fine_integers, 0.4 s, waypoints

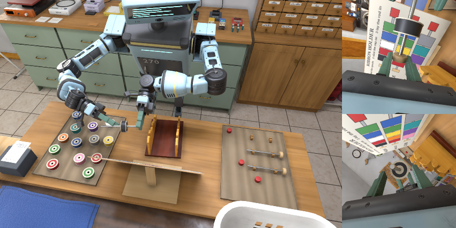R 621 -97 211, 27 91 -30, -56 -10 -82, 62. L 612 14 207, 92 0 -40, -40 -7 -91, 30. Base. Camera 1209 262 955, -67 -12 -73, -17 98 0
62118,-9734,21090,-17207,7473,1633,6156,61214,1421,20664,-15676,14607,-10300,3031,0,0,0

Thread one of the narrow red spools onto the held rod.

64429,-17662,19404,-20345,6166,-110,6156,59822,8511,20643,-15703,14600,-10290,32,9,27,1
